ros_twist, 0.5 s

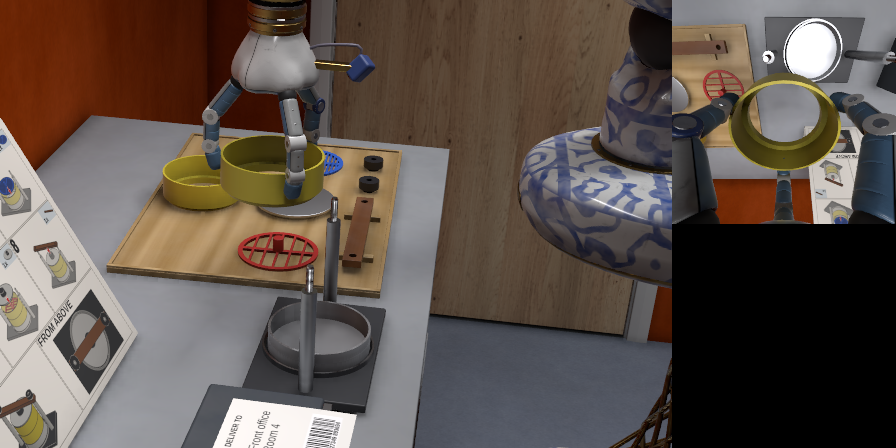R 512 338 999, 1 0 -100, 50 87 1, 106, tips 0 -61 147, 53 31 147, -53 30 147. Base. Camera 309 1409 1459, 11 -89 -44, -99 -14 5

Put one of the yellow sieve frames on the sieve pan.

twist: {linear: {x: -0.117, y: 0.113, z: 0.001}, angular: {x: 0.00, y: 0.00, z: 0.00}}
gripper: {position: 0.091}
thumb: {thumb_x: 0.000, thumb_y: 0.000, thumb_z: 0.000}
index: {index_x: 0.000, index_y: 0.000, index_z: 0.000}
middle: {middle_x: 0.000, middle_y: 0.000, middle_z: 0.000}
cmd_vel: {linear: {x: 0.000, y: 0.000}, angular: {z: 0.000}}
